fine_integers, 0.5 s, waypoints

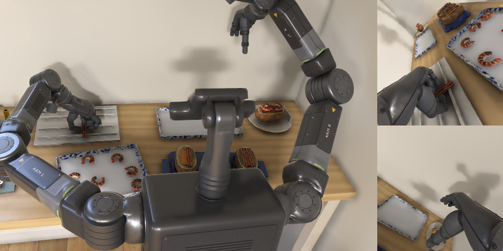R 560 -201 1227, 0 0 -100, 100 0 0, 96, tips 15 -12 123, 21 106 124, 4 106 125, -13 107 122, -28 104 102. L 573 289 873, 0 0 -100, -5 100 0, 14, tips 17 -27 107, 18 -67 108, 6 -44 74, -10 -40 66, -21 -39 60. Base. Camera -430 213 1732, 74 -22 -63, -19 -98 11
55974,-20082,122705,-22200,-22203,46,9600,1494,-1205,12306,2111,10564,12424,395,10632,12533,-1255,10668,12163,-2815,10435,10223,57286,28927,87288,-819,31375,-1,1351,1739,-2687,10658,1764,-6701,10830,638,-4374,7419,-984,-4027,6588,-2110,-3872,5995,0,0,0

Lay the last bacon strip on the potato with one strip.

55983,-20090,122695,-22204,-22206,21,9600,1492,-1200,12307,2112,10562,12425,393,10631,12533,-1256,10666,12164,-2816,10434,10224,57279,28915,87295,-818,31373,-5,341,1739,-3187,10658,1866,-5715,10843,637,-4398,7389,-988,-4037,6586,-2086,-3864,5999,4,-1,0
